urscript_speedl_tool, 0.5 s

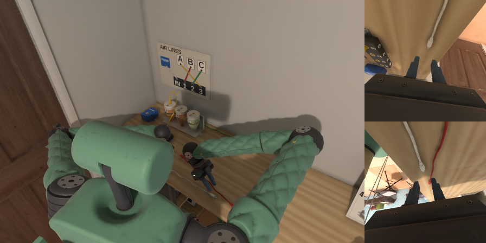R 81 1021 781, 43 82 -37, 64 0 77, 30. L -235 1012 1048, -38 87 32, -63 1 -78, 31. Base. Camera 1094, -4 61 79, 100 6 0

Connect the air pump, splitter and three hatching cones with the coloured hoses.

speedl(in_tool([0.001, -0.004, 0.013, -0.01, -0.01, 0.00]), a=5) # right
rq_move(185) # right
speedl(in_tool([0.017, 0.008, 0.016, 0.00, -0.01, 0.00]), a=5) # left
rq_move(184) # left
set_base([0.000, 0.000, 0.000])
